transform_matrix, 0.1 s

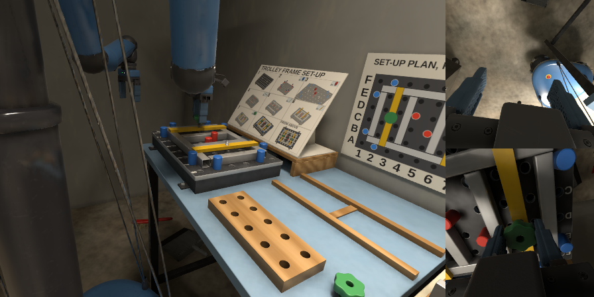R 430 42 123, 0 0 -100, 44 90 0, 43. L 433 464 132, 0 0 -100, 0 -100 0, 94. Base. Camera -244 -519 331, 78 52 -34, 58 -81 9
right matrix: -0.900 0.437 -0.001 0.430 0.437 0.900 -0.002 0.042 0.000 -0.002 -1.000 0.123; gripper: 0.043
left matrix: 1.000 0.000 0.000 0.433 0.000 -1.000 0.000 0.464 0.000 0.000 -1.000 0.132; gripper: 0.094
base: 0.000 0.000 0.000

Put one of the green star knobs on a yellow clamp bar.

right matrix: -0.899 0.437 -0.001 0.429 0.437 0.899 -0.003 0.043 0.000 -0.003 -1.000 0.120; gripper: 0.032
